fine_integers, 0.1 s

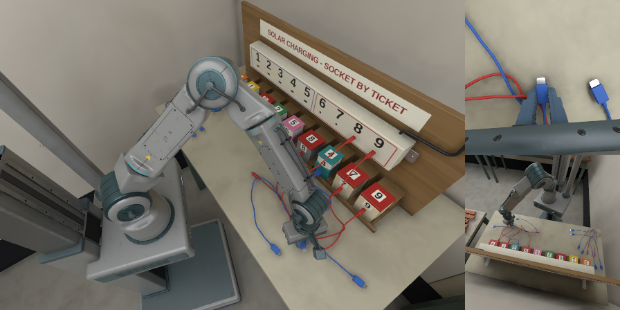R 498 -186 17, 0 -9 -100, -100 -1 0, 16. Base. Camera 314 -368 784, 7 60 -80, 96 -25 -10
49757,-18606,1675,21835,-21714,1029,1585,0,0,0

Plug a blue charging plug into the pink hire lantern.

49720,-18460,2115,21833,-21733,1028,0,3,0,3
